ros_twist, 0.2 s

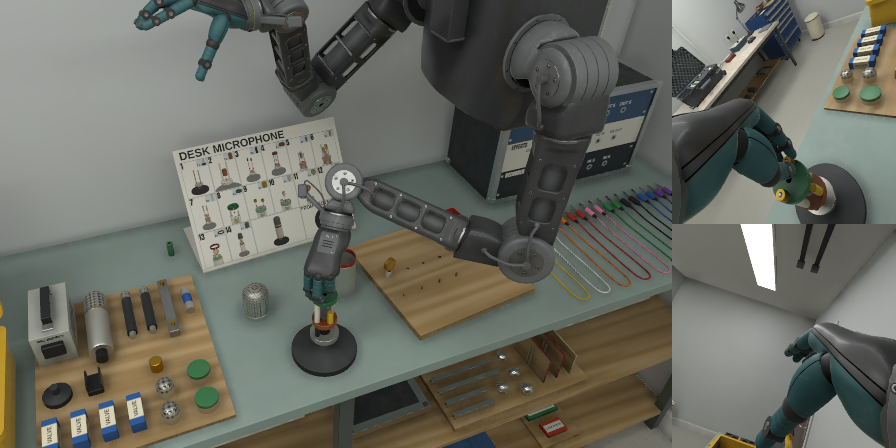R 583 -62 629, 76 30 -57, 61 -7 79, 96, tips 15 -12 123, 21 106 124, 4 106 125, -13 107 122. L 412 122 184, 1 -2 -100, -65 -76 1, 2, tips 15 -37 124, 24 -55 126, 6 -53 125, -10 -43 56. Base. Camera 734 885 1009, -33 -71 -62, -91 41 2

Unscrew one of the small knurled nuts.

right_twist: {linear: {x: 0.000, y: 0.000, z: 0.000}, angular: {x: 0.00, y: 0.00, z: 0.00}}
right_gripper: {position: 0.096}
right_thumb: {thumb_x: 0.000, thumb_y: 0.000, thumb_z: 0.000}
right_index: {index_x: 0.000, index_y: 0.000, index_z: 0.000}
right_middle: {middle_x: 0.000, middle_y: 0.000, middle_z: 0.000}
right_ring: {ring_x: 0.000, ring_y: 0.000, ring_z: 0.000}
left_twist: {linear: {x: -0.004, y: -0.004, z: 0.002}, angular: {x: 0.01, y: 0.01, z: 0.68}}
left_gripper: {position: 0.000}
left_thumb: {thumb_x: -0.004, thumb_y: 0.006, thumb_z: 0.004}
left_index: {index_x: -0.001, index_y: 0.007, index_z: -0.004}
left_middle: {middle_x: 0.000, middle_y: 0.000, middle_z: 0.000}
left_ring: {ring_x: 0.000, ring_y: 0.000, ring_z: 0.000}
cmd_vel: {linear: {x: 0.000, y: 0.000}, angular: {z: 0.00}}
